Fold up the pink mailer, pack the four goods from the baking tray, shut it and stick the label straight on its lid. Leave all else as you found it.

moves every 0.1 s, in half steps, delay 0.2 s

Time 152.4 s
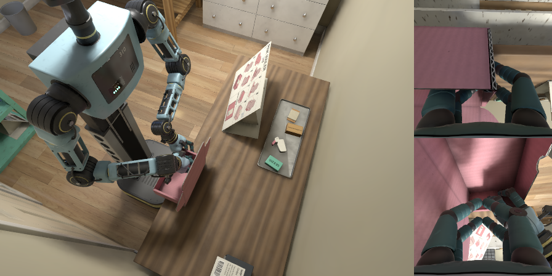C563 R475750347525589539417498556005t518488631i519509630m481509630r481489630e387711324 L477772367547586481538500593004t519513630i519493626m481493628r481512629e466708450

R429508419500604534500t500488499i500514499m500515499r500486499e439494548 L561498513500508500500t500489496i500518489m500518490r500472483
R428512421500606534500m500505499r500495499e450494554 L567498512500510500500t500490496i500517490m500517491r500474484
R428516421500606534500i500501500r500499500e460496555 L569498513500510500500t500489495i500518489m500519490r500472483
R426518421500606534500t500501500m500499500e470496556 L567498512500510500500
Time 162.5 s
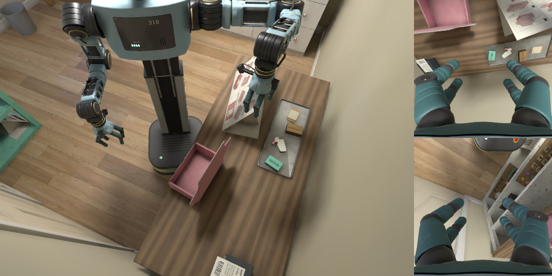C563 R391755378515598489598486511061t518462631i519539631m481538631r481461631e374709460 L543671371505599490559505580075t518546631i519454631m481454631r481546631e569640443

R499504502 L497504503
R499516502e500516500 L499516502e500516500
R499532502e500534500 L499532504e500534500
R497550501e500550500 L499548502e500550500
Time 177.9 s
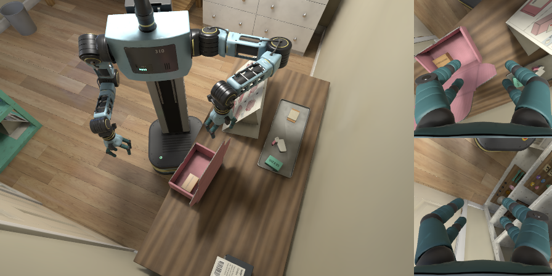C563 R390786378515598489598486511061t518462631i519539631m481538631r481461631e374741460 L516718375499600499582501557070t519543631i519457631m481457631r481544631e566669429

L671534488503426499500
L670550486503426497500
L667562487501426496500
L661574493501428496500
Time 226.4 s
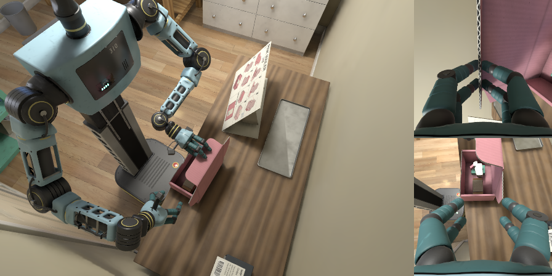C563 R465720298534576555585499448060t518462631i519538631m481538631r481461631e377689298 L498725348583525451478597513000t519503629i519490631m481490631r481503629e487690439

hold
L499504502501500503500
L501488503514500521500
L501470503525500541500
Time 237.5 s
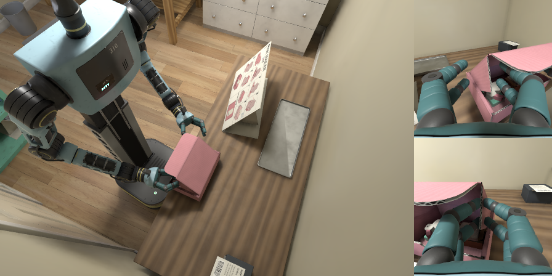C563 R467749326598504481481506402000t519494631i519507631m481508630r481494630e353701346 L490741377558511420419500441053t519535631i519466631m481466631r481534631e416695471

L563386465533520502500i500499500
Rt500516490m500489494r500524486 L562388461533522502500
Ri500475487m500492496r500527485 L562392454532522504500
Rm500495498 L562394450534522504500t502498500
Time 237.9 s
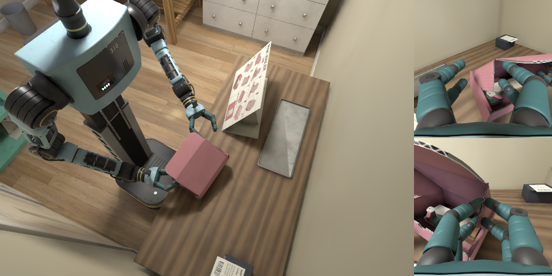C563 R468749326598504481481507402000t519496631i519510631m481502628r481488632e354701346 L500724373549528417413509452059t518539631i519464631m481464631r481536631e439693484

Ri500478488m500492497r500528484 L560400447537522503500t501499500
Rr500526485 L558402441537522503500
L556406434537522503500t499500500
L555406425535522502500
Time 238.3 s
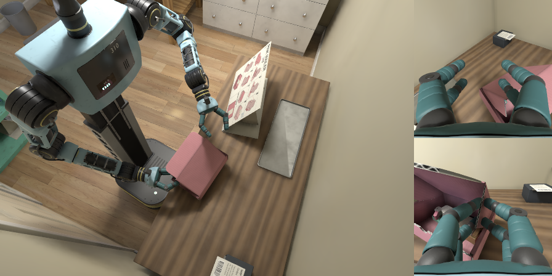C563 R468749327598504481481506402000t519494631i519508630m481503628r481490631e353701346 L510707365538543418408516465057t519537631i519463631m481463631r481537631e472686484

L547410414535524502500
L542416404535524502500
Rt499518490m500493498 L533426393535524502500
L521440385533524502500
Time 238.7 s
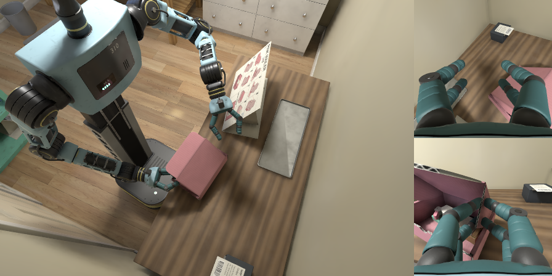C563 R468749327598504481481506402000t519494631i519508630m481503628r481490631e353701346 L520693354528560425404520479057t518537631i519463631m481463631r481537631e492680468

L496468384534522500500
L472498389534522500500e518450355
Rm500493498r500527484 L446532412535522500500
L427558440534522500500
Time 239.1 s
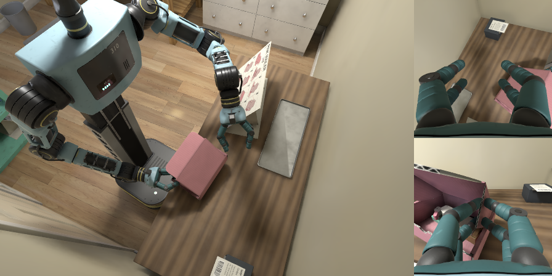C563 R468749326598504481481506402000t519494631i519508630m481503628r481490631e353701346 L524684336518574435402521497057t518537631i519463631m481463631r481537631e502673442

L417576472533522502500
L411584496533520502500
L410586514535520502500
L410586527535522502500
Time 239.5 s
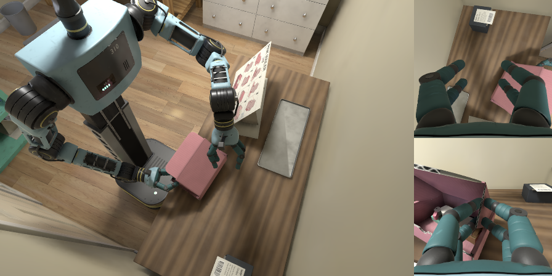C563 R468749326598504481481506402000t519494631i519508630m481503628r481490631e353701346 L514692325510585449403519513057t518537631i519463631m481463631r481537631e501669425

L412584535535522502500
L413582544535522502500
L414580549535522502500
L416580554535522502500e483518493
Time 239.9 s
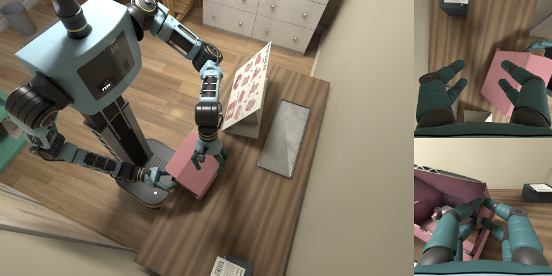C563 R468749326598504481481506402000t519494631i519508630m481503628r481490631e353701346 L500706328504594465405514528057t518537631i519463631m481463631r481537631e498672422

L415580558535522502500
L419576559535522502500
L426568557532520504500
L436558551529516503500
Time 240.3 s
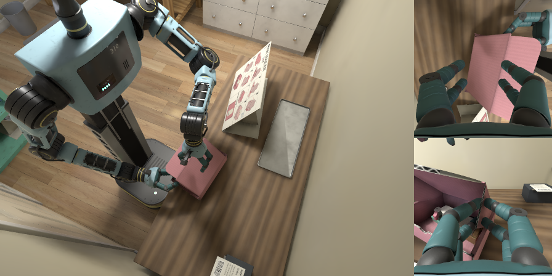C563 R468749326598504481481506402000t519494631i519508630m481503628r481490631e353701346 L487719337500599483409507541057t518537631i519463631m481463631r481537631e496675421

Rt499518489i501478488r501528482 L458538535520510502500
R500498500499500497500 L475520520510506501500r500501500
Rm500489496 L491506508
R499498502t500518489m500487494
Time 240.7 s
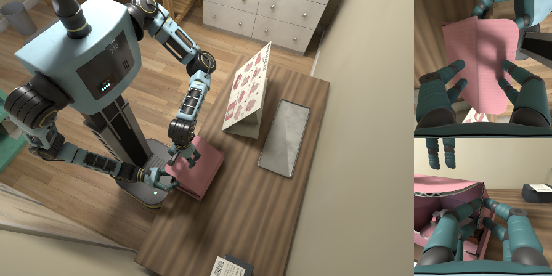C563 R468750326598505481481506402000t519494631i519508630m481506629r481492631e353701346 L476730345498600500413499550057t518537631i519463631m481463631r481536631e492679420

Ri501478488m500484493r501523484
Ri501478488r501521486
L499502502505494510500
L500510500513484527500
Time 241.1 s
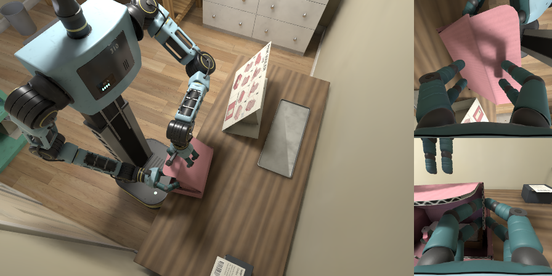C563 R468750326598504481481505402000t518495630i519508631m481509631r481496629e354701346 L475731346498600501414498551057t518537631i519463631m481463631r481537631e492679420

Rm500482492 L501516498521474542500
L503520497524470551500
L499518497519472546500
L496514501511482531500
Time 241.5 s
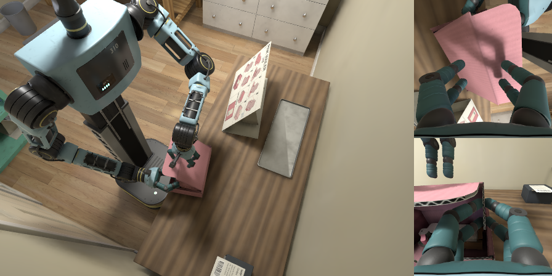C563 R468750326598504481481505402000t518495630i519508631m481509631r481496629e354701346 L475732346487599506412485545057t518537631i519463631m481463631r481537631e491680418

Rt500509495i500488494m500490496r500511494 L493510502
Rt500501500i500501500m500499500r500499500
Rt500498500i500502500m500502500r500498500
Rt500496500i500504500m500504500r500496500 L499500502500500500500
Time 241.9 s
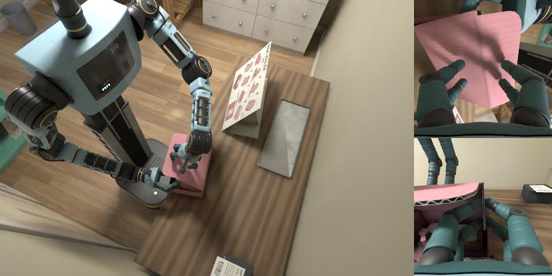C563 R468750326598504481481505402000t518495630i519508631m481509631r481496629e354701346 L474734346466593512412464532057t518537631i519463631m481463631r481537631e488681415

Rt500490500i500508500m500508500r500491501 L499500502
Ri500508500m500508499r500491501
Ri500504500m500505499r500493501
Rm500500499r500496501
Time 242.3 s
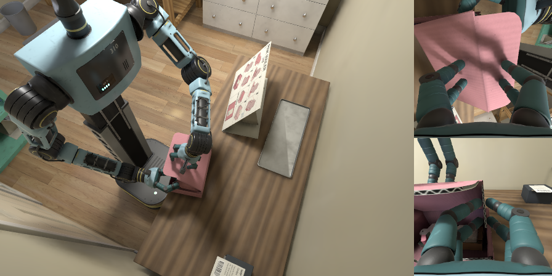C563 R468750326598504481481506402007t518489631i519513631m481515631r481491629e354701346 L474735346465593512413463532057t518537631i519463631m481463631r481537631e488681415

R486500504m500498500r500497501 Lt501500500
R464500510
R443500514
R432498517
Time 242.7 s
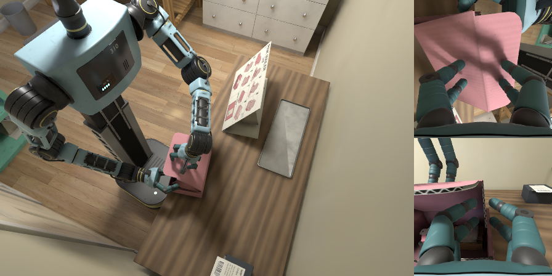C563 R468750326598503481481506402018t518483631i519517631m481519630r481485630e354701346 L474735346465593512413463532058t518537631i519463631m481463631r481537631e488681415

R440500498501488503500
R463504463505468506500
R501508437507450511500
R537514428509438513500 Lt499500500
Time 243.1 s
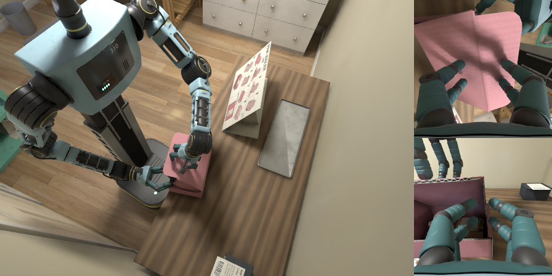C563 R458750328598504482482506402018t518483631i519517631m481517631r481483631e347697346 L474735346465593512413463532058t519537631i519463631m481463631r481537631e488681415

R563518440509434518500
R579522460509434519500
R570522476507444517500
R547524489502464513500
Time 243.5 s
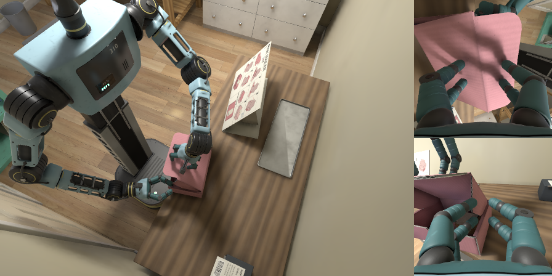C563 R461752319599509513512511401018t518483631i519517631m481517631r481483631e351694318 L474735345465593512413463532058t518537631i519463631m481463631r481537631e488681415

R521524498
R506526506 Lt500499500
R500520506
R500514506
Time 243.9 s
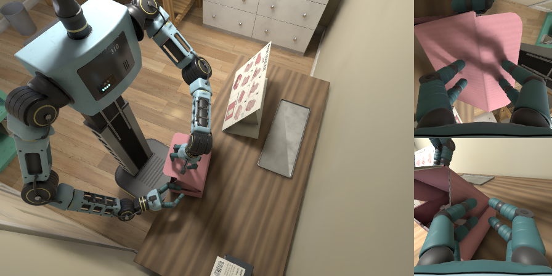C563 R470756317592515536534515407018t518483631i519517631m481517631r481483631e366693305 L474735345465593512413463532058t518538631i519463631m481463631r481537631e488681415

hold
hold
Lt501500499
Rr500499501
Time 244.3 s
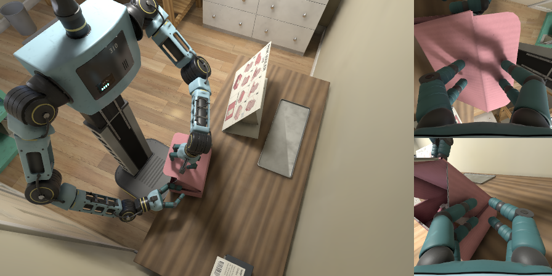C563 R471757317592515537535515408018t518483631i519517631m481517631r481484631e368693305 L474735346465593512413463532057t518537631i519463631m481463631r481537631e488681415

R499510504497500501500
hold
Rr500499501 Lt500500501
L504500501
hold
Lt499500500
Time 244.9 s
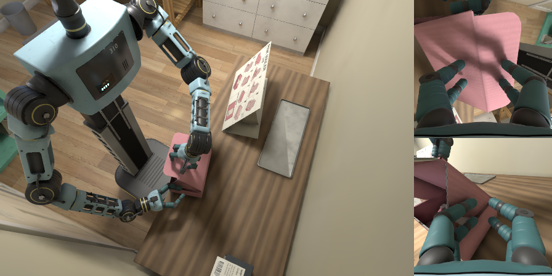C563 R471757317592515537535516408018t518483631i519517631m481517631r481483631e368693305 L474735346465593512413463532057t519537631i519463631m481463631r481537631e488681415

hold
hold
L492498504499492496500
L486498504498484493500
L480498504499478491500
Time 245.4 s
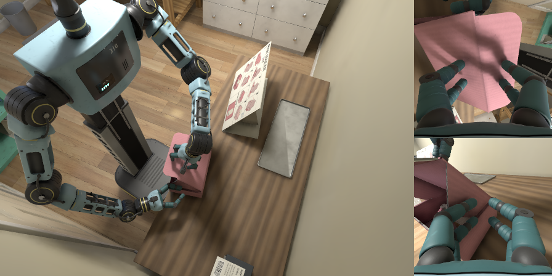C563 R471757317592515537535516408018t518483631i519517631m481517631r481483631e368693305 L474735346465593512412463531058t518537631i519463631m481463631r481537631e488681415

L480498504497478489500
L480504504494482477500
L479512506492490466500e505508518
L479520506489496453500
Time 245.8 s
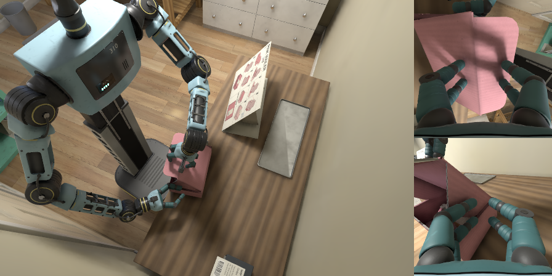C563 R471757317592515537535516408018t518483631i519517631m481517631r481483631e368693305 L471735346469595508408469522057t518537631i519463631m481463631r481537631e488682418

L482522505488500444500
L488524505487500440500t501500500
L493524502487500440500
L499530502488500444500
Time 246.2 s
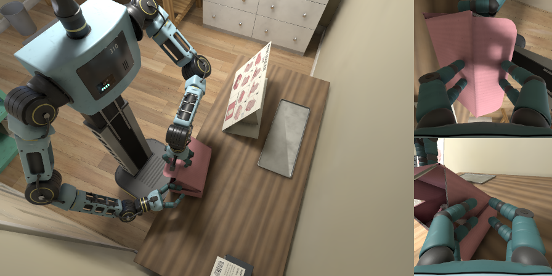C563 R471757317592515537535516408018t518483631i519517631m481517631r481483631e368694305 L469737346491600502402490520058t518537631i519463631m481463631r481537631e488684420

L506532500488500450500
Rr500498501 L508526500492500464500t500500501
Lr500499500
hold
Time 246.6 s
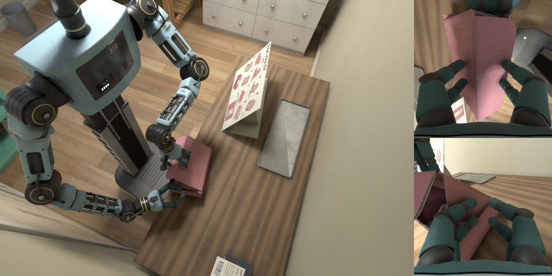C563 R471757317592515537535516408018t518483631i519517631m481517631r481483631e368694305 L469742346525597495405526519058t519537631i519463631m481463631r481538631e487685419

hold
Lt500499500
Lr500498500
L506510500
L513522500501500498500
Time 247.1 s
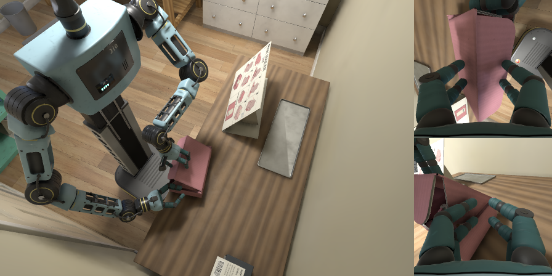C563 R470757317592515537535516408018t518483631i519517631m481517631r481483631e368694305 L470743346531595494407531519058t519538632i519463631m481463631r481538631e486685419

L517532499t499499499
L517538499499500496500r500498500
L513538500498500493500
L508536502498500493500t500498500
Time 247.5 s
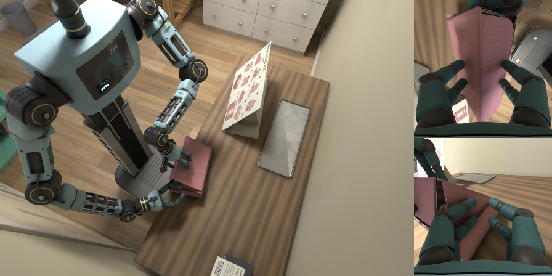C563 R470757317592515537535516408018t518483631i519517631m481517631r481483631e368694305 L471746346531595494407532519058t518537631i519463631m481463631r481538631e485686418

L501532504498500493500r500498500e492504498
L497530503498502493500
Rr500498500 L497526503498500493500
hold
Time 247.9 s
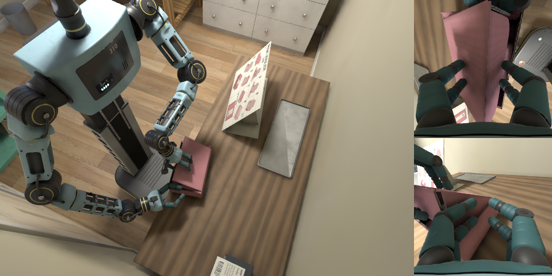C563 R470757317592515537535516408018t518483631i519517631m481517631r481483631e368694305 L472751346535593493408536519058t518537631i519463631m481463631r481537631e484687418

Lr500497500
Lt501498501
Li500502500
hold
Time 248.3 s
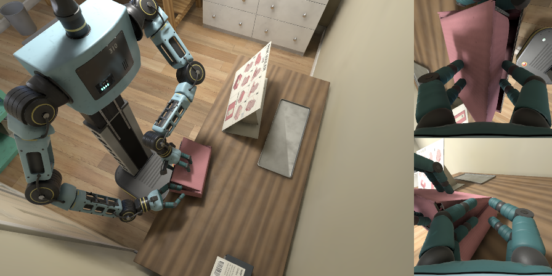C563 R471757317592515537535516408018t518483631i519517631m481517631r481483631e368694305 L471754346538592492410539519059t518537631i519462631m481462631r481538631e483687418

Lt500498500i500503500m500502501
Rr500498501 L502508501501500504500
L499514502501500509500
L489514509504500514500t500498499m500503500
L476512516505500518500i500503500r500496500
L466510523504500520500
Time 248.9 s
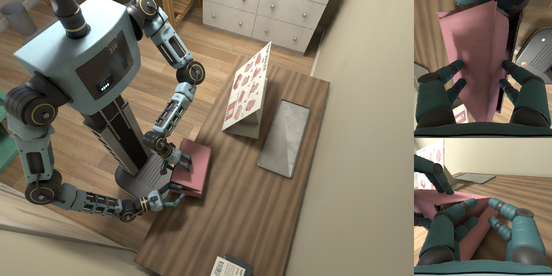C563 R471757317592515537535516408018t518483631i519517631m481517631r481483631e368694305 L471754346537593492409538519059t519538632i519462631m481462631r481538631e483688418

Rr500498501 L463508526505500525500i500505500m500505500
R498510506 L470512522506500533500t500500501i500504500m500504500r500501500
L481518513509500545500
L492524506511500552500t500501500
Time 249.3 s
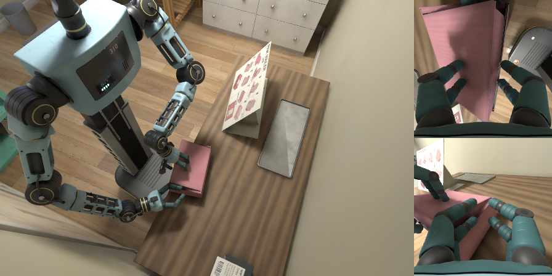C563 R471757317592515537535516408018t518483631i519517631m481517631r481482631e368694305 L466756348528596494406528520058t519536631i519461631m481461631r481535631e482689420

L495524503511500554500i500504500m500504500e505498506
L499518502507500540500r500501500
hold
Rr500498501 Lm500502500
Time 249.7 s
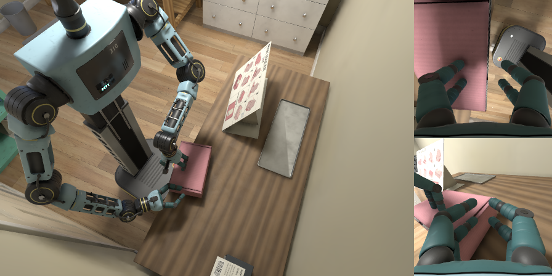C563 R471757317592515537535516408018t518483631i519517631m481517631r481483631e368694305 L464759350503600500402503521058t519537631i519463631m481463631r481536631e483690422

Lm500502500
Rr500498502
hold
L497508503501500504500
Lm500501500
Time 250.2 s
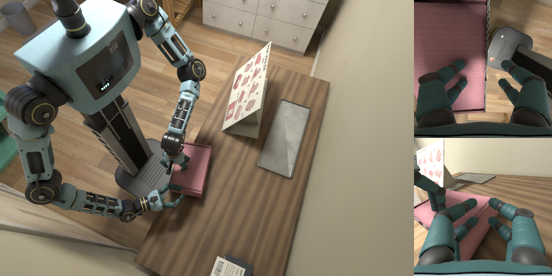C563 R470757317592515537535516408018t518483631i519517631m481517631r481483631e368694305 L464759350495600501402495520057t519537631i519463631m481464631r481537631e483689422

R501510504497504501500 L501508503501502504500
R501506504497508501500 L510508503501508504500
R501504503497516501500r500498500 L520506504501516503500m500502501
R503504503497522501500 L528506504501522503500
R505504504498526499500r500498500 L536506505501526503500i500500501m500498501
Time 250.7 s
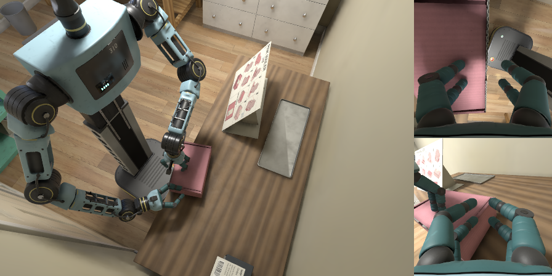C563 R470757317592515535533516407018t518483631i519517631m481517631r481483632e368694305 L464759350494600501403494522056t519537631i519464631m481465630r481537631e483689423

R506504506498528499500 L541506504501528503500i500497501m500494501
R508504507498528499500 L541506504501528503500i500494501m500491501
R508504507498526499500 L538508506501524503500i500492501m500490501
R505504506497520501500 L530508505501518503500i500492501m500490501
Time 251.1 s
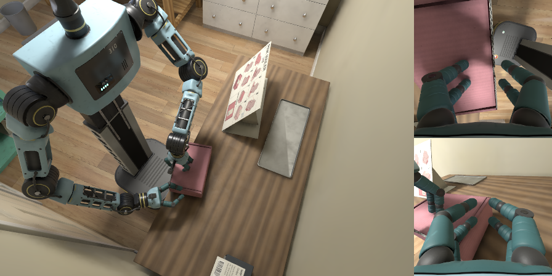C563 R471757317596516523520516403018t518483631i519517631m481517631r481482631e364695310 L469759350494600502407494536051t519537631i519469631m481470630r481537631e485687423

Li500491501m500488501
R501486498500498500500r500499500 L512488502500506500500i500490501m500487501
R500452492500480500500 L508450502i500489501m500486501
R499438491500472500500 L506434502i500490501m500489501
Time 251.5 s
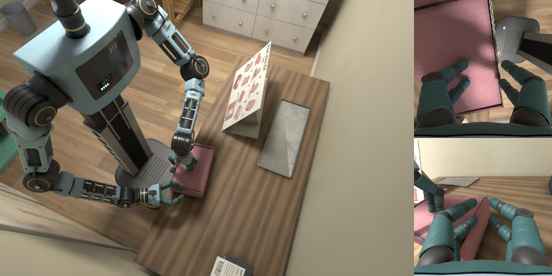C563 R471757317598516513511515402018t518483631i519517631m481517631r481483631e361697315 L472759351494600503411493544052t519537631i519468631m481469630r481537631e487686422

R495450494r500501500 L501444503i500500499m500501500
Rr500501500 L497470503i500504499m500505499
Lm500506499
R499496504
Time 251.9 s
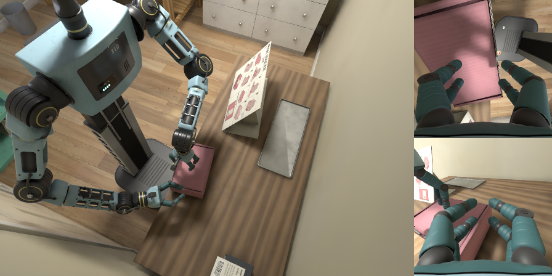C563 R471750315596516524522515404018t518483631i519517631m481517631r481482631e360692307 L474751350494600503411493545061t519537631i519459631m481458632r481537631e489684424

Lm500502500
R501498503
hold
L491500510497496489500
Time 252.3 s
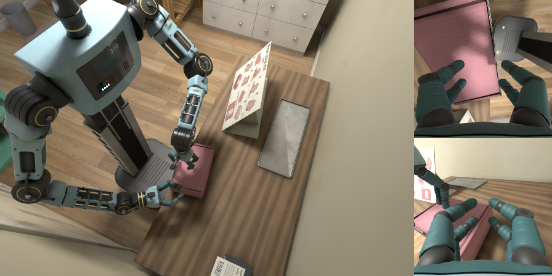C563 R471749316595516525523515404018t518483631i519517631m481517631r481483631e359691306 L473750351494600503411493545058t519537631i519462631m481462631r481537631e490684424

L475502520490490470500e502506515
L464512529483484453500e494514519
L461524530478482441500e483522514
L469538526475480438500e470528503
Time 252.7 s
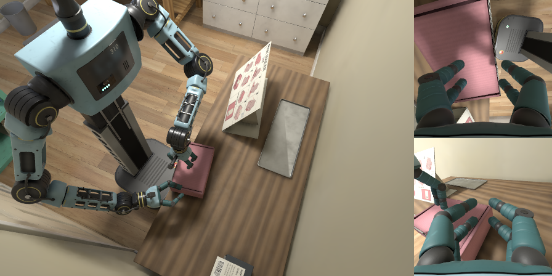C563 R471749316595516525523515404018t518483631i519517631m481517631r481483631e359691306 L472750352503600501410502543058t519537631i519462631m481462631r481537631e490684425

L480548519475480438500
L490552512477480440500
L496550505479484445500
L506538500484488457500
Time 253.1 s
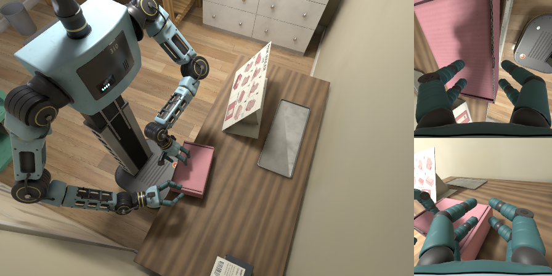C563 R471749316595516525523515404018t518483631i519517631m481517631r481483631e359691306 L468756355536593490412537530058t519537631i519463631m481463631r481537631e486688426

L520520496489496474500
L531508495493502487500
L535502496497506495500
L533500495
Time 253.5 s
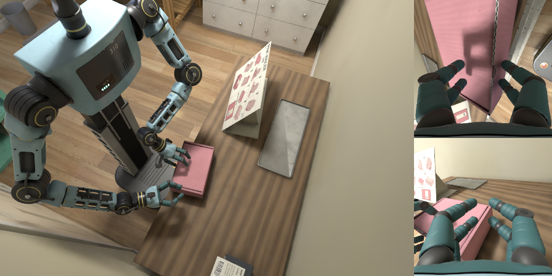C563 R471749316595516525523515404018t518483631i519517631m481517631r481483631e359691306 L470762355556582486421558521058t519537631i519463631m481463631r481537631e479692423

L528500496500506500500
L517474499503504509500i500512500m500512500e529482507
L501430504507504525500e545470516
L498384508511502539500i500512500m500512500e560458523
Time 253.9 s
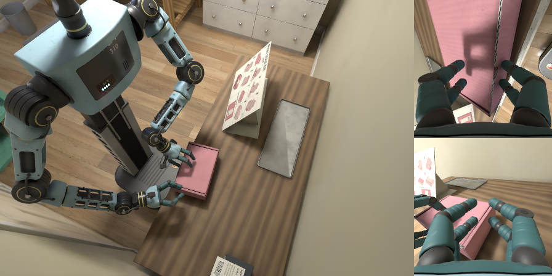C563 R471749316595516525523515404018t518483631i519517631m481517631r481483631e359691306 L475762354556581484422559523058t519537631i519463631m481463631r481537631e481691424

L508358509514500548500i500508500m500508500e563450528
L529352509517500553500t500492499i500508498m500508498r500489499e561446525
L550354507517500553500t500495500i500504500m500504500r500495500e557442524
L573364508516500555500t500488500i500504500m500504500r500488500
